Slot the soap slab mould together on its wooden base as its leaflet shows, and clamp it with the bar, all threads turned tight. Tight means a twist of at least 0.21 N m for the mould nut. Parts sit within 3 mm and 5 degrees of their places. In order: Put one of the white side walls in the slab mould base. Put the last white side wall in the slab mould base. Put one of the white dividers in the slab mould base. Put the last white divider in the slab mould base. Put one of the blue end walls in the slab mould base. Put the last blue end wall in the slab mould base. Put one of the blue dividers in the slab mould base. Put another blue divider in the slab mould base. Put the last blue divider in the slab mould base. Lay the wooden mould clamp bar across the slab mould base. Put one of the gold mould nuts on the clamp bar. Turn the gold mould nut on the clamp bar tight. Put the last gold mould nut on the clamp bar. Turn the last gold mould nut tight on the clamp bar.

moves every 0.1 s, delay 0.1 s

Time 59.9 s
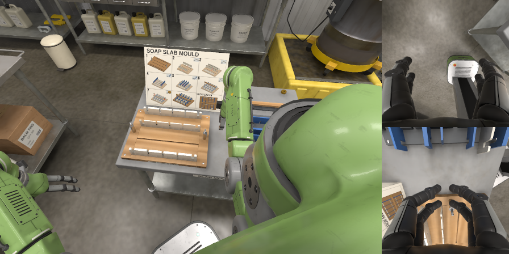C555 R541660366499600500487500401014t519485647i518515646m482515647r482484646e536616291 L383658289500600500584500554126t518574647i518426647m482426647r482574647e434615235 E467555

R549500479
R548500477500500499500
R546500474
R545500470
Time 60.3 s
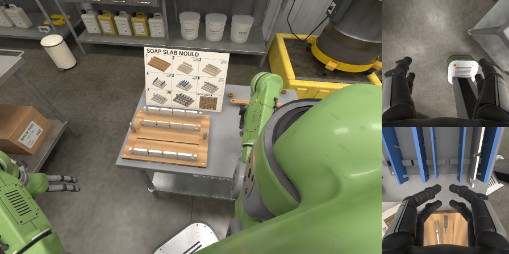C555 R562660357499600500488500401014t519485647i518515646m482515647r482484646e540615285 L383658289500600500584500554126t518574647i518426647m482426647r482574647e434615235 E467555

R543500467
R541500467e503503489
R538503468e503505492
R533507472
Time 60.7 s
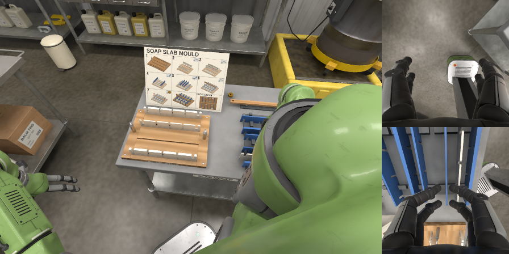C555 R580660344500600501488501401014t519485647i518515646m482515647r482484646e541615280 L383658290500600500584500554126t518574647i518426647m482426647r482574647e433615235 E467555

R524511479
R515514486
R508512492
R504509496
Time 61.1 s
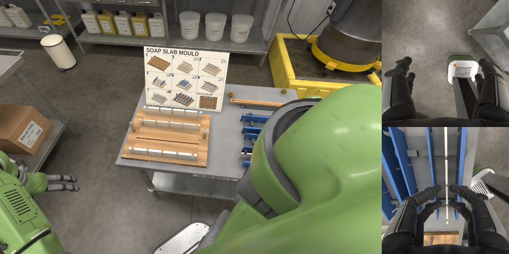C555 R591664335500600500488500401014t519485647i518515646m482515647r482484646e542617278 L383657290500600500584500554126t518574647i518426647m482426647r482574647e433615235 E467555

R502506498
R501504499
hold
R500500499
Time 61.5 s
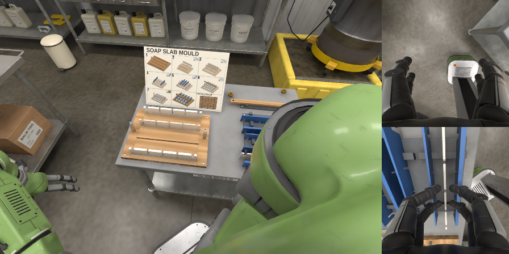C555 R592667334500600500488500401014t519485647i518515646m482515647r482484646e542618278 L383657290500600500584500554126t518574647i518426647m482426647r482574647e433615235 E467555

hold
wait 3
R499500498
hold
hold
